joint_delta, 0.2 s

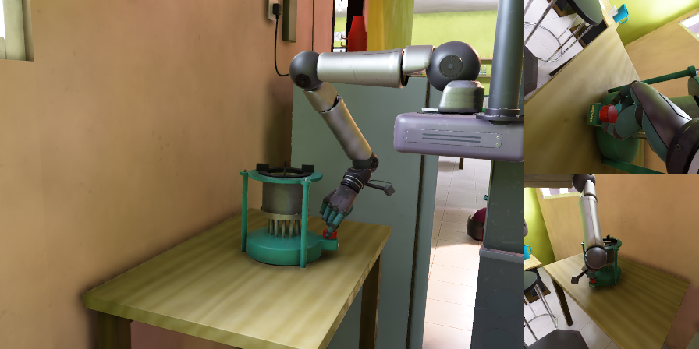R joints -4 91 -38 108 -72 -86 -36, 359 -57 71, 35 9 -93, -11 99 5, 20, tips 13 22 124, 15 69 125, 6 45 63, -10 43 56, -22 42 51. Torso joints 889. Base. Camera -120 1161 470, 50 -85 -18, -86 -51 2

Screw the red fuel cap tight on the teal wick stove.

R501495506508513508517485t509537486i505468487m500500500r500500500l500500500
